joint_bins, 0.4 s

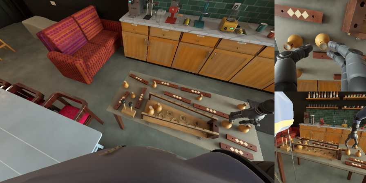R joints 94 93 -125 101 -59 -6 25, 445 -769 132, 1 0 -100, 32 95 0, 44, tips 0 -34 177, 15 33 178, -15 32 178. Torso joints 888. Base. Camera 126 -8 933, 58 4 -82, 5 -100 -1

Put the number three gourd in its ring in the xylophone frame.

124 123 125 127 134 126 131 72 128 128 128 128 128 128 128 128 128 128 128 128 128
